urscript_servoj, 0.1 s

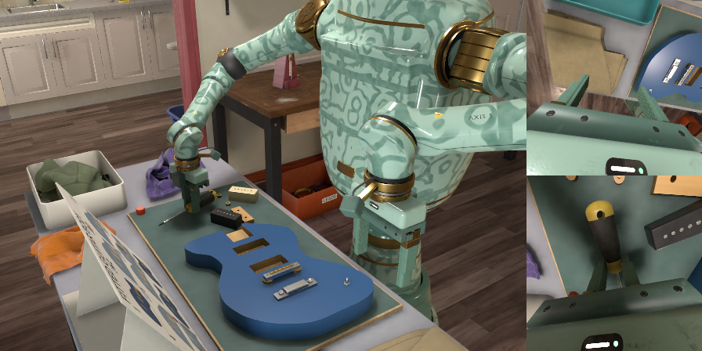R joints 44 60 -73 97 -140 78 0, 389 -360 45, 1 0 -100, -28 96 0, 25. L joints 114 75 -119 127 116 -94 78, 351 337 266, 0 -1 -100, -1 -100 1, 86. Torso joints 410. Base. Camera 818 800 733, -44 -78 -44, -86 51 -3
servoj([0.7699, 1.0544, -1.2667, 1.6843, -2.4465, 1.3643, 0.0026]) # right
rq_move(196) # right
servoj([1.9854, 1.3109, -2.0848, 2.2096, 2.0278, -1.6378, 1.3638]) # left
rq_move(56) # left
set_torso([0.410])
set_base([0.000, 0.000, 0.0000])

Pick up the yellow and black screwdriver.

servoj([0.8443, 1.1071, -1.2522, 1.7825, -2.4033, 1.4983, -0.0099]) # right
rq_move(255) # right
servoj([1.9787, 1.2163, -2.0714, 2.2654, 2.0282, -1.6145, 1.5063]) # left
rq_move(113) # left
set_base([0.000, 0.000, -0.0002])
